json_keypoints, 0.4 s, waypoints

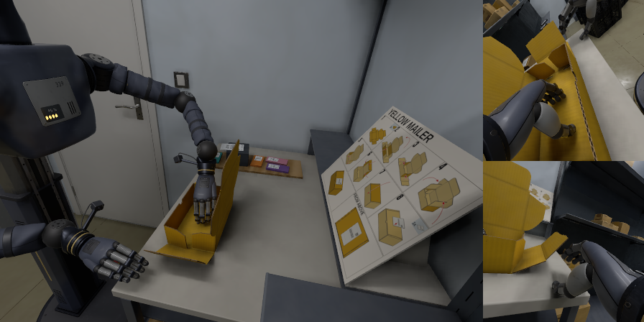R 416 -173 31, 72 17 -67, 67 -39 63, 56, tips 16 17 124, 21 87 125, 4 88 125, -12 89 122, -27 90 109. L 500 73 17, 1 -1 -100, -23 97 -1, 61, tips 15 -9 124, 21 -85 126, 4 -86 125, -12 -85 121, -28 -87 109. Base. Camera 746 -518 564, -16 87 -47, 98 21 4
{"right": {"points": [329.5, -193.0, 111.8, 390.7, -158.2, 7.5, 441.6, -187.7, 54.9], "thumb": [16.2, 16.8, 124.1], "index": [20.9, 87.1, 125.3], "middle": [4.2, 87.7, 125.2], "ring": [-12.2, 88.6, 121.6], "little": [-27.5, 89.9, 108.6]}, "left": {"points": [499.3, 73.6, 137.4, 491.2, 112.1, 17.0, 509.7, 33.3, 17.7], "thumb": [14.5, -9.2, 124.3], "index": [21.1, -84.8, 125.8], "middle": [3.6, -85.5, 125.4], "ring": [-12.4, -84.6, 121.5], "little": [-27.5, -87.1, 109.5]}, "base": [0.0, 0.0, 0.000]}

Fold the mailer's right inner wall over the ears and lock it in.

{"right": {"points": [342.5, -170.9, 130.6, 396.9, -126.7, 23.0, 460.0, -160.1, 79.8], "thumb": [14.4, 2.0, 123.9], "index": [20.9, 87.2, 125.2], "middle": [4.1, 88.2, 125.2], "ring": [-12.3, 88.9, 121.6], "little": [-27.5, 90.5, 109.1]}, "left": {"points": [499.4, 75.5, 126.7, 492.4, 106.0, 6.1, 507.5, 41.3, 7.2], "thumb": [15.3, -13.9, 124.4], "index": [21.6, -84.3, 125.9], "middle": [3.8, -84.5, 125.9], "ring": [-12.4, -84.8, 121.5]}, "base": [0.1, 0.0, 0.000]}
